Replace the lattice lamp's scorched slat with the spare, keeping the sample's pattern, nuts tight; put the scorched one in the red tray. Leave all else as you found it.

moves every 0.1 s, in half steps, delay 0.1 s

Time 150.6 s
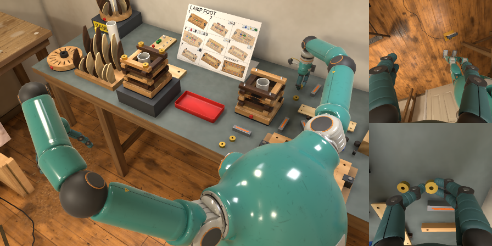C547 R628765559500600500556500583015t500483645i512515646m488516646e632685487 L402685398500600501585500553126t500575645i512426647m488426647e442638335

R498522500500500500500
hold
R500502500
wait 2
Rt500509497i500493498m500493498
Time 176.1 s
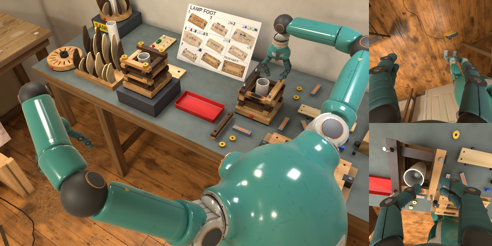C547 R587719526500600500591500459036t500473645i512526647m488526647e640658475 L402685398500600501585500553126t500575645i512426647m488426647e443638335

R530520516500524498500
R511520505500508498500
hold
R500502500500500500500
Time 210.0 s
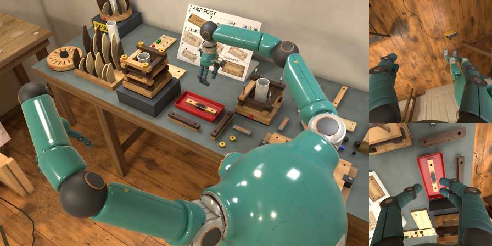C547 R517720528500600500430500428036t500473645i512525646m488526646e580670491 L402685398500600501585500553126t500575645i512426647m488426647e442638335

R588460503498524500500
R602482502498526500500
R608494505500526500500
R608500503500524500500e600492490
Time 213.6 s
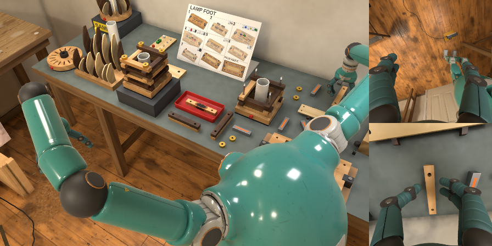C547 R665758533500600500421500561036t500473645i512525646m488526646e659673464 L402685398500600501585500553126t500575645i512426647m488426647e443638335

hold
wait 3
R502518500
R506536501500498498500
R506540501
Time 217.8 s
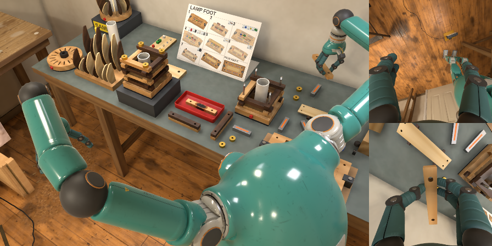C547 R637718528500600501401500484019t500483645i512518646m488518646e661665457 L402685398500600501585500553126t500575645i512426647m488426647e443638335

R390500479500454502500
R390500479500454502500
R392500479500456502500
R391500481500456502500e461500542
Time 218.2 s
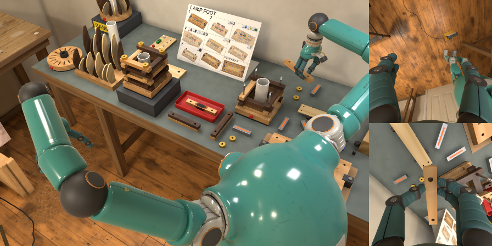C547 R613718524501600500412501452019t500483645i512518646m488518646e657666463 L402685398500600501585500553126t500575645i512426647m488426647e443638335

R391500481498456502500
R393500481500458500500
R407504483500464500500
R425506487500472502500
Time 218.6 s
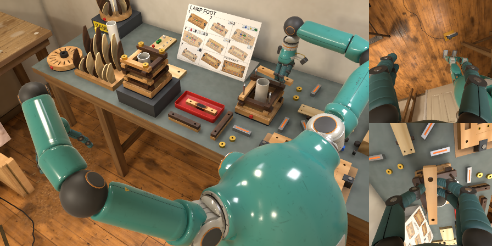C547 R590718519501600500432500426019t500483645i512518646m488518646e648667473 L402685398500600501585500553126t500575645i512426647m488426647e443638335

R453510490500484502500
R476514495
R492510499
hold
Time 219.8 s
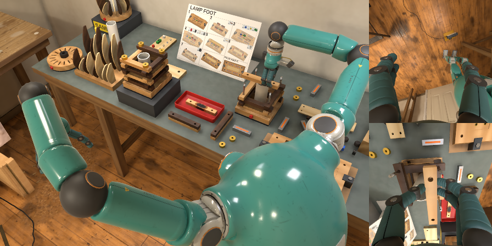C547 R578721517500600500443500418019t500483645i512518646m488518646e642668478 L402685398500600501585500553126t500575645i512426647m488426647e443638335

R483508474
R488508482
R493510491
R498512498
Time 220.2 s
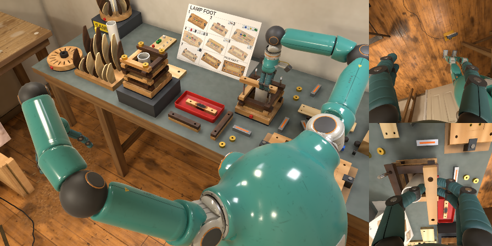C547 R575722512500600500444500417019t500483645i512518646m488518646e641669478 L402685398500600501585500553126t500575645i512426647m488426647e443638335

R500514500
R500512500t500516493i500485494m500484494
R500508500
hold
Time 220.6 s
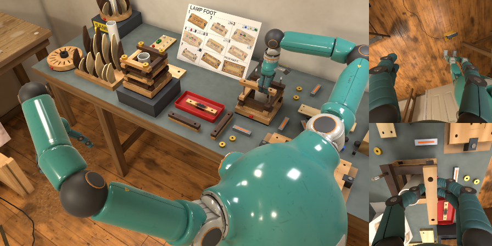C547 R575725512500600500444500417019t500483645i512518646m488518646e641669479 L402685398500600501585500553126t500575645i512426647m488426647e443638335

hold
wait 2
R502504500
R502510500
R500512500
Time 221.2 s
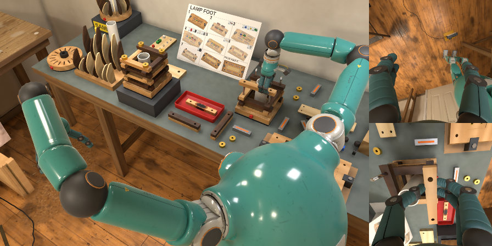C547 R575726512500600500444500417018t500483645i512518646m488518646e642670478 L402685398500600501585500553126t500575645i512426647m488426647e443638335

R500510500
R500508500
hold
R500502500
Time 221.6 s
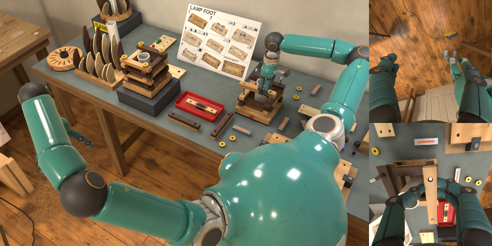C547 R575728512500600500444500417018t500483645i512518646m488518646e642670479 L402685398500600501585500553126t500575645i512426647m488426647e443638335

hold
hold
hold
R500514500
R500528500
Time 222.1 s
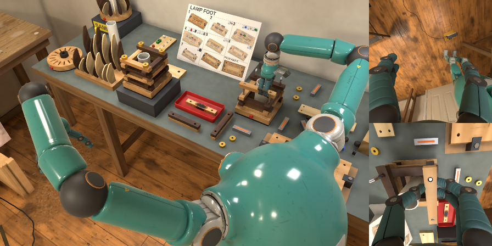C547 R575729512500600500444500417018t500483645i512518646m488518646e642670479 L402685398500600501585500553126t500575645i512426647m488426647e443638335

R500536500
R500536500
R500532500e498500502
R498526498
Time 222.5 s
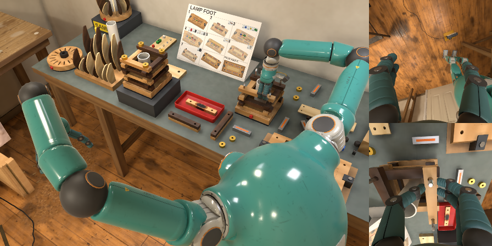C547 R575736512500600500444500417018t500483645i512518646m488518646e642672479 L402685398500600501585500553126t500575645i512426647m488426647e443638335

R498518500
R500514500
hold
hold
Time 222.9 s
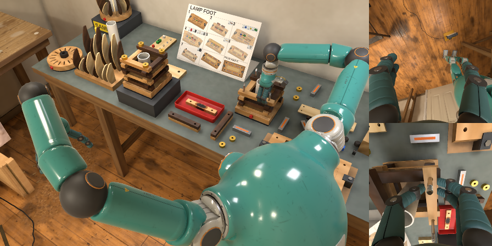C547 R575740512500600500444500417018t500483645i512518646m488518646e641672480 L402685398500600501585500553126t500575645i512426647m488426647e442638335

Rt500513496i500489497m500488496
Rt500504499i500496499m500496499
Rt500499500i500501500m500501500
Rt500498500i500502500m500502500
Rt500497500i500503500m500503500
Rt500497500i500504500m500504500
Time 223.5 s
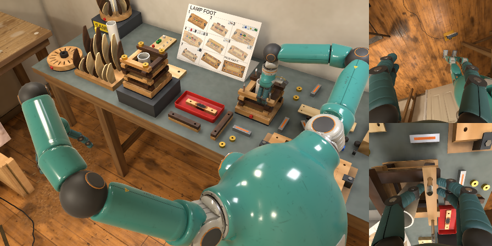C547 R575740512500600500444500417022t500480645i512519646m488519646e641672480 L402685398500600501585500553126t500575645i512426647m488426647e442638335

Rt500494500i500506500m500506500
hold
hold
Rt500498500i500501501
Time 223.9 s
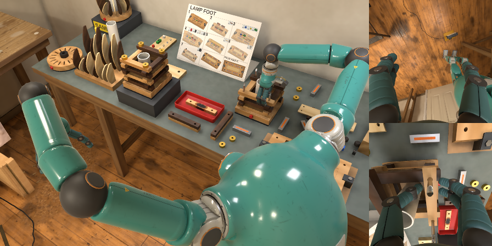C547 R575740512500600500444500417033t500475645i512525646m488525646e641672480 L402685398500600501585500553126t500575645i512426647m488426647e443638335

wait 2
R500498500
hold
R500494500
R500476500
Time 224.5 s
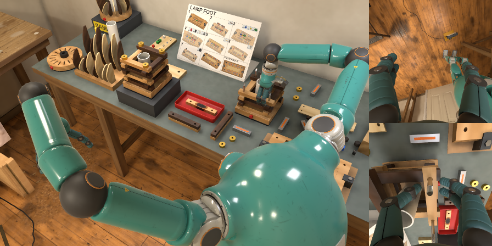C547 R575740512500600500444500417036t500473645i512526647m488526646e641672480 L402685398500600501585500553126t500575645i512426647m488426647e443638335

R500454500
R500430500
R500416500
R498424502
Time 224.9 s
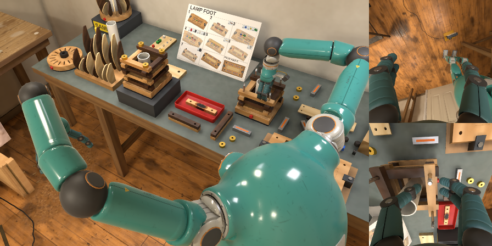C547 R575731512500600500444500417036t500473645i512526647m488526646e642670479 L402685398500600501585500553126t500575645i512426647m488426647e442638335

R490442501
R460462497
R430478494
R406490491e425498539
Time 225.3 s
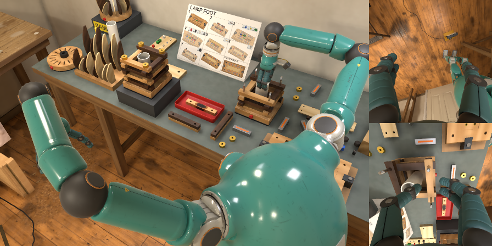C547 R571717511500600500444500417036t500473645i512526647m488526646e638668480 L402685398500600501585500553126t500575645i512426647m488426647e442638335

R396498490e415496538
R394500491e409496533
R396502492
R395498489
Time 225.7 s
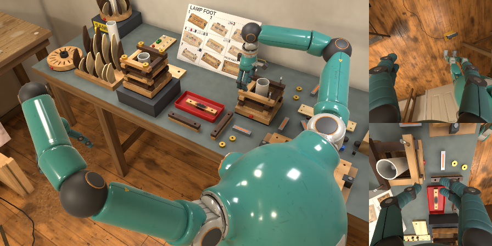C547 R550716509500600500444500417036t500473645i512526647m488526646e620667488 L402685398500600501585500553126t500575645i512426647m488426647e443638335

R395502489
R395500489
R395500489
R396500490e398496494
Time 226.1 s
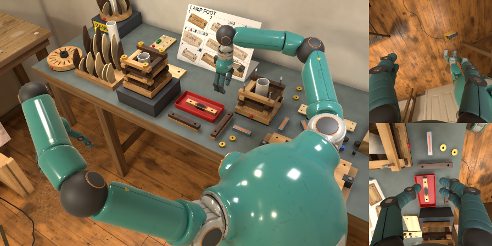C547 R527716507500600499444500417036t500473645i512526647m488526646e599668492 L402685398500600501585500553126t500575645i512426647m488426647e443637335

R396504490e397496486
R400514490502500500500
R408534491
R432562494
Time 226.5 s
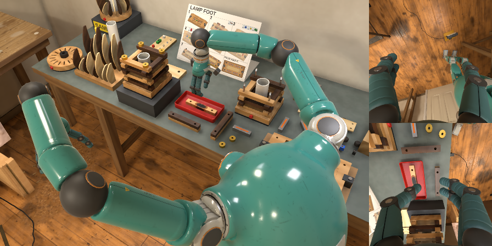C547 R504717504501600499444500417036t500473645i512526647m488526646e576668489 L402685398500600501585500553126t500575645i512426647m488426647e443637335

R458586497
R484600500
R496602500e501546508
R502594500e505540509
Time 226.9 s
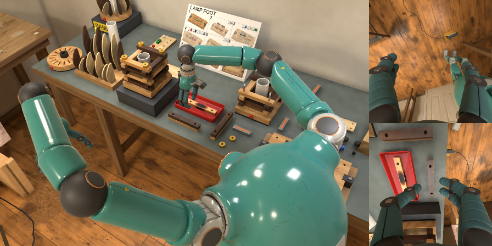C547 R494734503501600500444500417036t500473645i512526647m488526646e566678487 L402685398500600501585500553126t500575645i512426647m488426647e443637335

R502580498e503538504
R500556500
R500536500
R500520500
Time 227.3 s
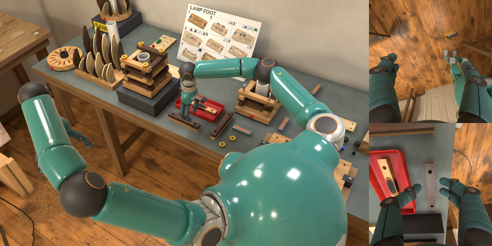C547 R494751503500600500444500417036t500473645i512526647m488526646e567686488 L402685398500600501585500553126t500575645i512426647m488426647e443637335

R500506500
hold
hold
hold
hold
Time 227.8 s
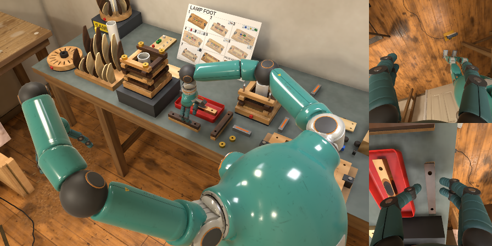C547 R494754503500600500444500417036t500473645i512526647m488526646e566687488 L402685398500600501585500553126t500575645i512426647m488426647e443637335

hold
R500516500
R500534502500502500500
R500540502
R500532500
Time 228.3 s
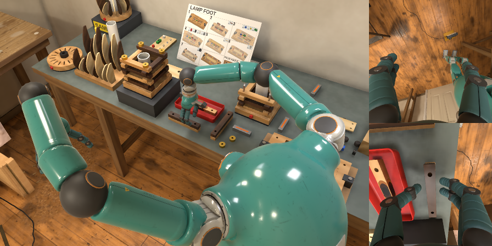C547 R494759504500600500443500418036t500473645i512526647m488526646e566690488 L402685398500600501585500553126t500575645i512426647m488426647e443637335

R500524500
R500518500
R500510500
hold
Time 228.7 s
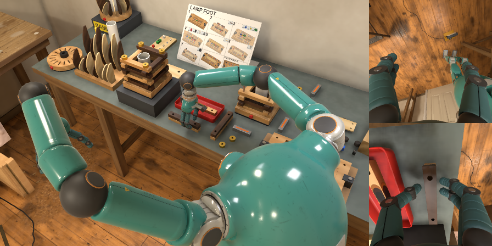C547 R494763504500600500443500418036t500473645i512526647m488526646e566693488 L402685398500600501585500553126t500575645i512426647m488426647e443637335

hold
Rt500508500i500491500m500492500
Rt500512500i500487500m500489500
Rt500512500i500487500m500488500
Rt500505500i500494499m500490500
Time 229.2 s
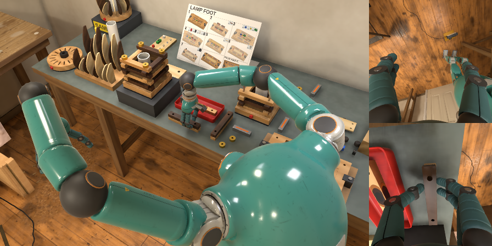C547 R494764504500600500443500418021t500480646i512518647m488519647e566693488 L402685398500600501585500553126t500575645i512426647m488426647e443637335

R500502500t500506497i500494497m500496498
Rt500514494i500489495m500492496
Rt500521490i500485493m500488494
Rt500519491
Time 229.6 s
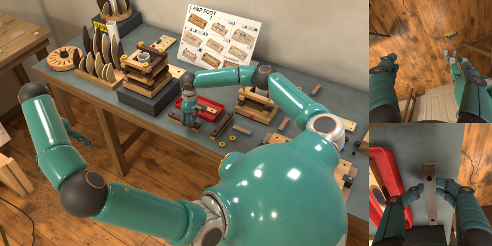C547 R494764504500600500443500418019t500481646i512517647m488517646e566693488 L402685398500600501585500553126t500575645i512426647m488426647e443637335

Rt500520491i500484494m500486495
R500498500
Rt500519492
hold
R500500500
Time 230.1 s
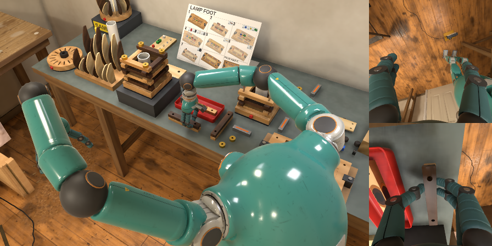C547 R494764504500600500443500418018t500482645i512517647m488518646e566693488 L402685398500600501585500553126t500575645i512426647m488426647e443637335

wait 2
R500484500
R500464500
R500436500500504500500e506460503
R500416500500510500500e506450503
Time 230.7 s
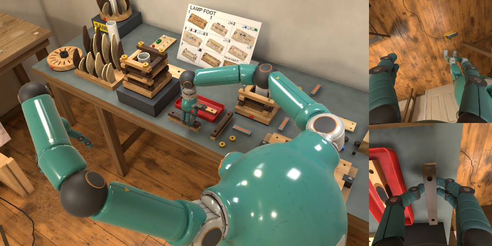C547 R494760504500600500443500418018t500482645i512517647m488518646e566691488 L402685398500600501585500553126t500575645i512426647m488426647e443637335

R500398500500524500500e504444498
R500394500500538500500e503444494
R504392502500546500500e503444492
R511400507500552500500e507448493
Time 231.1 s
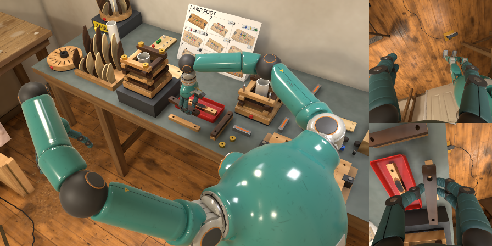C547 R494739504500600500430500429018t500482645i512517647m488518646e567679488 L402685398500600501585500553126t500575645i512426647m488426647e443638335

R532412518500554500500e526452501
R557430529500554500500e547462508
R580462540500554498500e569478514
R591480547500552500500e579486515
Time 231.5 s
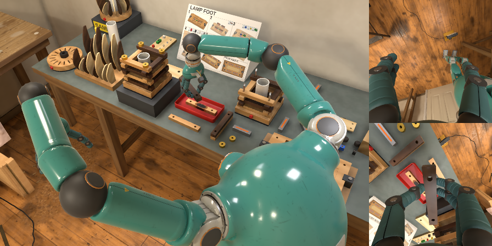C547 R501721507500600500408500462018t500482645i512517647m488518646e573670488 L402686398500600501585500553126t500575645i512426647m488426647e442638336

R597500548498552500500e583498516
R595498550500554500500e581496510
R595502548500554498500e576498505
R595500548500554498500e572498501
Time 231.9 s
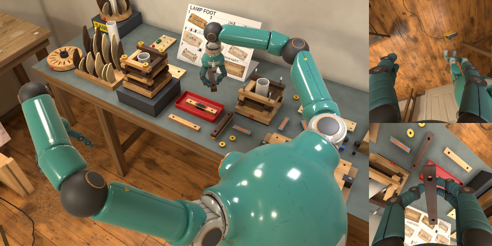C547 R521718518500600500400500501018t500482645i512517647m488518646e591668491 L402685398500600501585500553126t500575645i512426647m488426647e443638335

R595500548500554500500e571498498
R593500547500552500500e565500496
R582502542500544498500e551502494
R564502534500536498500e539500493
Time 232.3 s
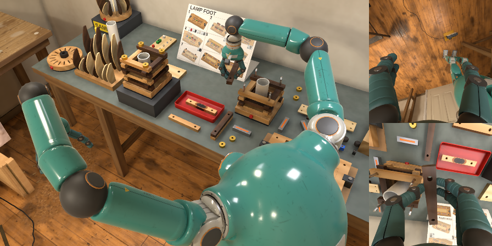C547 R542718528500600500408500540018t500482645i512517647m488518646e606668491 L402685398500600501585500553126t500575645i512426647m488426647e442638335

R540512521500522500500
R519516510500510500500
R506510503
hold
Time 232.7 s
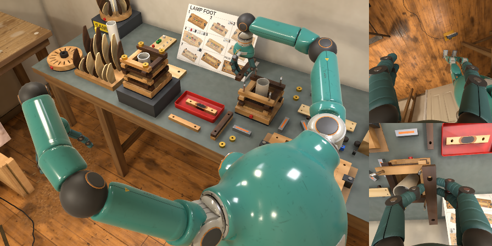C547 R551720533500600500418500557018t500482645i512517647m488518646e612668490 L402685398500600501585500553126t500575645i512426647m488426647e443638335

R500500500
hold
hold
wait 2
R511504489
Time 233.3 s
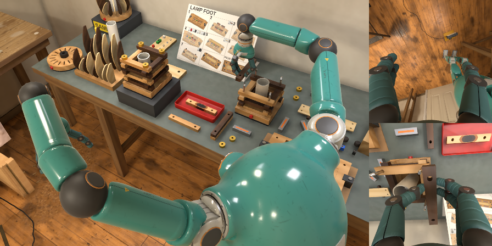C547 R552721533500600500418500557018t500482645i512517647m488518646e612668490 L402685398500600501585500553126t500575645i512426647m488426647e443638335

R524508481
R524510481
R518510486
R507512493500502500500
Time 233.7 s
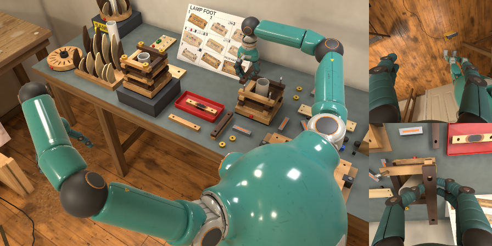C547 R556722530500600500417500556018t500482645i512517647m488518646e617669489 L402685398500600501585500553126t500575645i512426647m488426647e443638335

R502512498
R500512500500500500500
R500510500
R500506500
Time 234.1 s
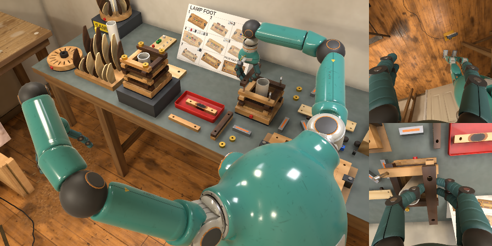C547 R556725530500600500418500557018t500482645i512517647m488518646e619669489 L402685398500600501585500553126t500575645i512426647m488426647e442638335

hold
hold
R500502500
R500504500
R500508500m500485494
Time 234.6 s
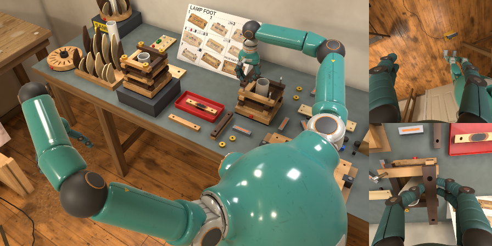C547 R556726530500600500418500557018t500482645i512517647m488518646e619670489 L402685398500600501585500553126t500575645i512426647m488426647e443638335

R498512500
R498512500
R500508500
hold
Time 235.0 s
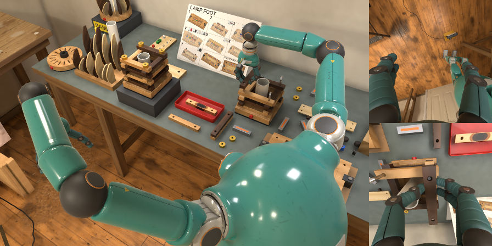C547 R556728530500600500418500557018t500482645i512517647m488518646e619671489 L402685398500600501585500553126t500575645i512426647m488426647e443638335

R500502500
hold
hold
hold
R502514500
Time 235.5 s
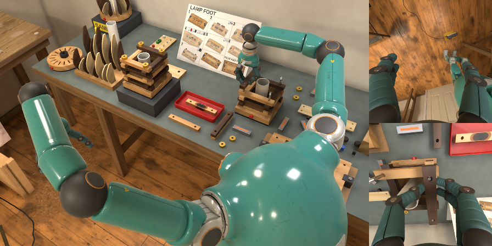C547 R556729530500600500418500557018t500482645i512517647m488518646e619671489 L402685398500600501585500553126t500575645i512426647m488426647e443638335

R502528500
R500530500500502500500
R500524500
R500520500
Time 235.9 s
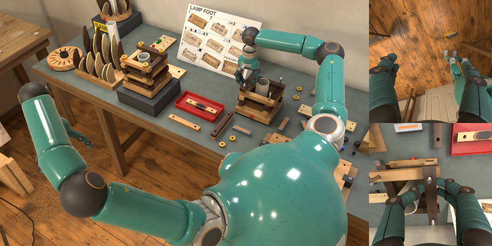C547 R556733530500600500418500557018t500482645i512517647m488518646e619673490 L402685398500600501585500553126t500575645i512426647m488426647e442638335

R500514500
R500508500
hold
hold
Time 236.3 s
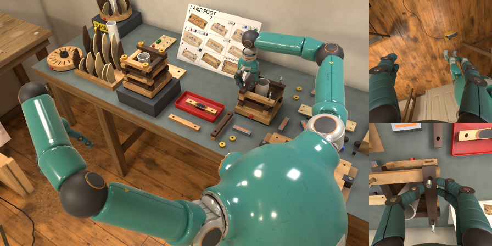C547 R556736530500600500418500558018t500482645i512517647m488517646e619674490 L402685398500600501585500553126t500575645i512426647m488426647e443638335

Rt500510497i500492498m500492498
Rt500501500i500500501m500500501
Rt500499500i500502500m500502500
Rt500498500i500503500m500503500
Rt500497499i500503499m500503499
Rt500493500i500508500m500506500
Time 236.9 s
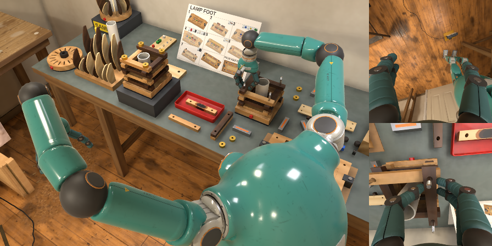C547 R556736530500600500418500558023t500480646i512519647m488520647e619674490 L402685398500600501585500553126t500575645i512426647m488426647e443638335

Ri500509500
Ri500509500
Ri500505500m500502500
Ri500499500
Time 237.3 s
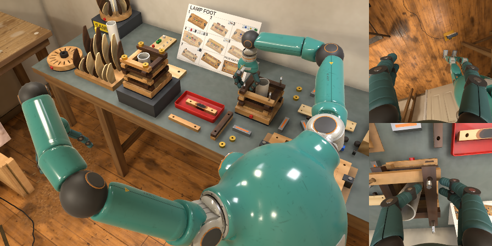C547 R556736530500600500418500558036t500473645i512527647m488525646e619674490 L402685398500600501585500553126t500575645i512426647m488426647e443638335

R500498500i500498500
Ri500498500
hold
hold
R500486500
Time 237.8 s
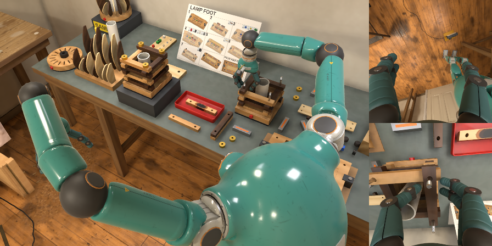C547 R556736530500600500418500558036t500473646i512527647m488526646e619674490 L402685398500600501585500553126t500575645i512426647m488426647e443638335

R500466500e498480496
R500444500
R500430500
R494432497500498500500
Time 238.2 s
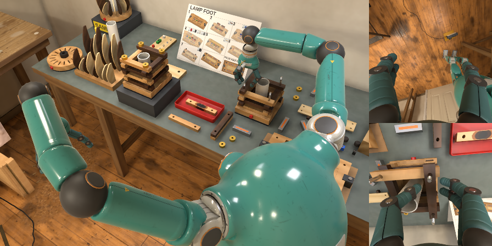C547 R556729530500600500418500558036t500473646i512527647m488526646e619671489 L402685398500600501585500553126t500575645i512426647m488426647e443638335

R483448494500496500500
R459466485500486500500
R433480472500472500500
R414492463500462500500e438492511
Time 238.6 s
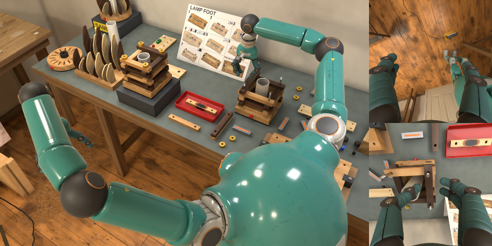C547 R552718528500600500416500554036t500473646i512527647m488526646e616667489 L402685398500600501585500553126t500575645i512426647m488426647e443638335

R406498461500456500500
R402500460500452500500
R402500460500452500500
R404500460500452500500
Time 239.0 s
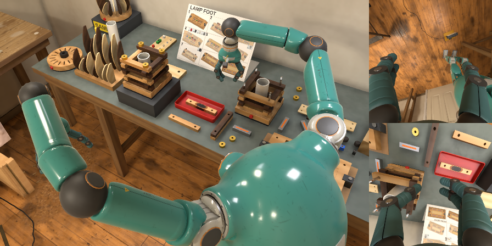C547 R533717520500600500403500524036t500473646i512527647m488526646e601666491 L402685398500600501585500553126t500575645i512426647m488426647e442638335

R406500461500450500500e416500494
R404502460500450500500e415498488
R404504462500452502500e413502484
R412522463500452500500
